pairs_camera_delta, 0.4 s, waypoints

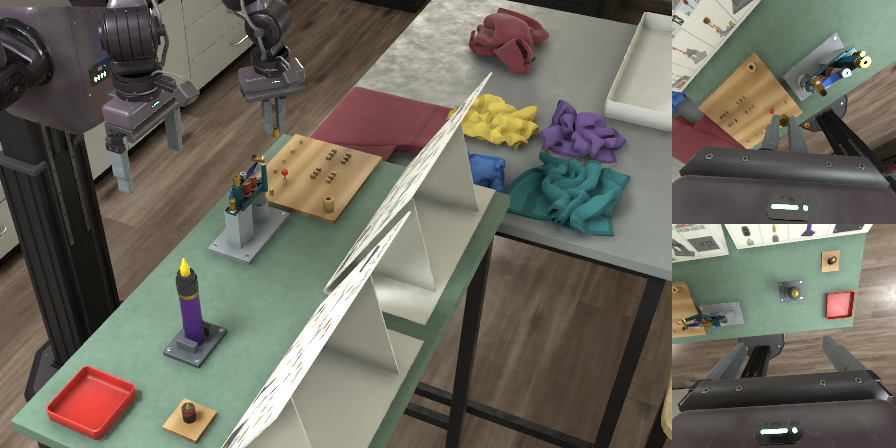R -272 -90 1243, -1 77 63, -44 57 -69, 110. L -114 -183 1576, 0 77 64, -93 23 -28, 12. Base. Camera 1047, 0 -77 -63

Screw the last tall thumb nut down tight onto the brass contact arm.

R: position x=+0 y=+0 z=+0 | L: position x=-17 y=+25 z=-58 rotation rx=+0.1 ry=-17.1 rz=-13.8 grip=-6 | base forward=+0 left=+0 turn_left=+0.0
